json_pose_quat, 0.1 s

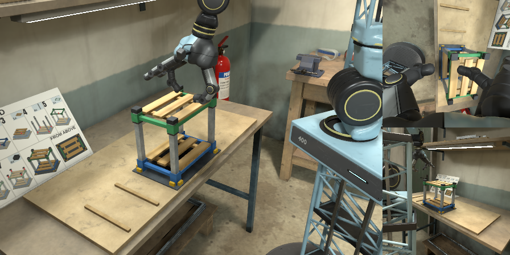R 494 -212 359, 25 -12 -96, 50 -83 23, 48, tips 0 -37 158, 30 125 157, 0 34 160, -30 125 157. Base. Camera 831 584 718, -36 -81 -47, -91 41 -2
{"arm": {"position": [0.494, -0.212, 0.359], "rotation": [0.091, 0.952, 0.274, 0.103], "gripper": 0.048, "thumb": [0.000, -0.037, 0.158], "index": [0.030, 0.125, 0.157], "middle": [0.000, 0.034, 0.160], "ring": [-0.030, 0.125, 0.157]}, "base": [0.000, 0.000, 0.000]}

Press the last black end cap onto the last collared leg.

{"arm": {"position": [0.490, -0.206, 0.368], "rotation": [0.094, 0.951, 0.273, 0.110], "gripper": 0.049, "thumb": [0.000, -0.038, 0.158], "middle": [0.000, 0.035, 0.160], "ring": [-0.030, 0.125, 0.156]}}
